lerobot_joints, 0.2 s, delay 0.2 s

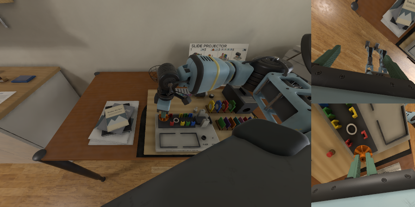R joints 113 47 -91 117 -93 88 19, 444 -195 114, 1 0 -100, -78 62 -1, 15. L joints 150 57 -85 107 -60 115 -123, 397 304 401, 0 0 -100, 0 -100 0, 110. Torso joints 417. Base. Head -24 47. Camera 181 -33 518, 62 -28 -73, -41 -91 0
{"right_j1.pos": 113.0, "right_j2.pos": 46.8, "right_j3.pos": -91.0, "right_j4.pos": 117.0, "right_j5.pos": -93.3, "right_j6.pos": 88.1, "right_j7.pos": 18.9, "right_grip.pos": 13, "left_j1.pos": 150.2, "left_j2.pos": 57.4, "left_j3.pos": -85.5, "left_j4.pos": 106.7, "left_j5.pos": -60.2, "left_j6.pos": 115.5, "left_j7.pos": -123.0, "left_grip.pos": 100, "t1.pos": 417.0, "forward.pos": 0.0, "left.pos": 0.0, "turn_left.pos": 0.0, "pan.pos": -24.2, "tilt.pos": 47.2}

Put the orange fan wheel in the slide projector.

{"right_j1.pos": 112.0, "right_j2.pos": 46.6, "right_j3.pos": -91.4, "right_j4.pos": 116.8, "right_j5.pos": -94.4, "right_j6.pos": 87.4, "right_j7.pos": 19.5, "right_grip.pos": 7, "left_j1.pos": 150.2, "left_j2.pos": 57.4, "left_j3.pos": -85.5, "left_j4.pos": 106.7, "left_j5.pos": -60.2, "left_j6.pos": 115.5, "left_j7.pos": -123.0, "left_grip.pos": 100, "t1.pos": 417.0, "forward.pos": 0.0, "left.pos": -0.2, "turn_left.pos": 0.0, "pan.pos": -24.2, "tilt.pos": 47.2}
